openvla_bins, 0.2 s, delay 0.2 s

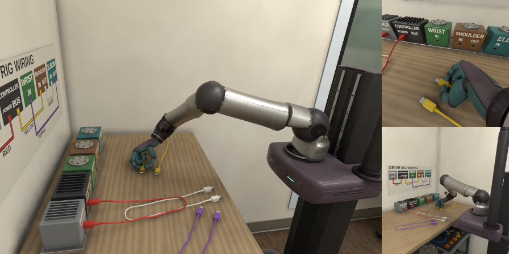R -195 173 1032, 1 98 -19, -99 -2 -14, 4, tips 18 33 107, 18 59 109, 6 44 64, -10 41 58, -21 40 53. Base. Camera 1380, 7 -93 -37

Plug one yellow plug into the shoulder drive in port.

129 118 124 128 128 128 0 128 128 128 128 128 128 128 128 128 128 128 128 128 128 128 128 128 128
